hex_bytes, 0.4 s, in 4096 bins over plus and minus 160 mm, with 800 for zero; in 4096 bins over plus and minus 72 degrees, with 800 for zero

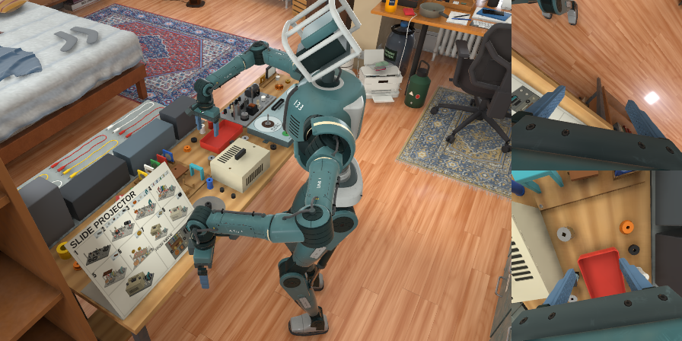R -214 1085 1478, -1 100 0, -85 -1 53, 79. L -150 1050 750, 0 100 0, -4 0 -100, 110. Base. Camera 1201, -1 67 75, 100 1 0

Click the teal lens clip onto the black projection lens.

C7E67980880080080048F800800800800800800000800800800
